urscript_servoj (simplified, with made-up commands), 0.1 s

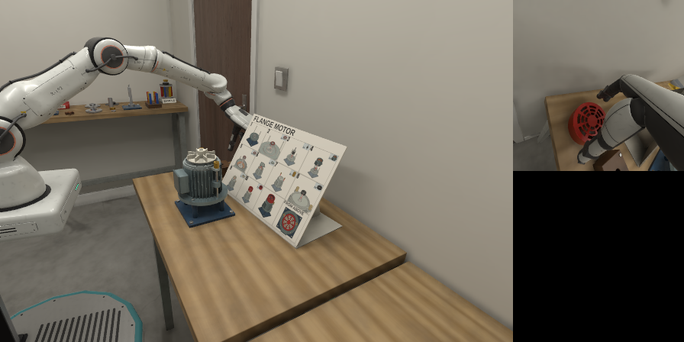R joints -26 52 59 -58 65 64, 815 243 79, 1 1 -100, 81 -59 0, 135, tips 21 -13 176, 33 141 179, 9 146 178, -14 58 94, -31 56 85. Torso joints 504. Base. Camera 459 -889 512, 30 86 -41, 95 -32 3
servoj([-0.4456, 0.9158, 1.0383, -1.0048, 1.1287, 1.1213])
rq_move(3)
set_thumb([0.021, -0.013, 0.176])
set_index([0.033, 0.141, 0.179])
set_middle([0.009, 0.146, 0.178])
set_ring([-0.014, 0.058, 0.094])
set_little([-0.031, 0.056, 0.085])
set_torso([0.504])
set_base([0.000, 0.000, 0.0000])

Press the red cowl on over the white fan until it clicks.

rq_move(2)
set_index([0.033, 0.145, 0.178])
set_ring([-0.014, 0.058, 0.093])
set_little([-0.030, 0.056, 0.084])
set_base([0.000, 0.000, 0.0001])
